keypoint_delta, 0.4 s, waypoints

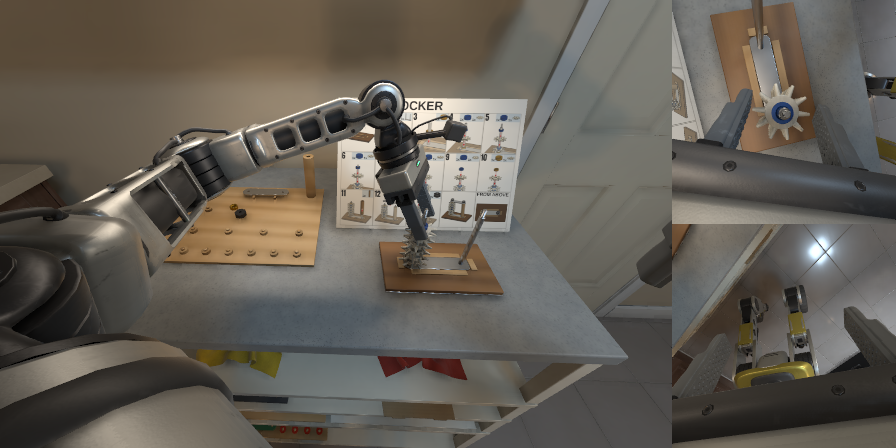R 259 124 74, 0 100 0, 82 0 -57, 110. L 156 284 347, 45 87 -21, -44 0 -90, 60. Base. Head 35 40. Camera 413, 0 64 77, 100 0 0

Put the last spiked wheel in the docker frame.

R500500500 L494490502498500493505500507 B500500499
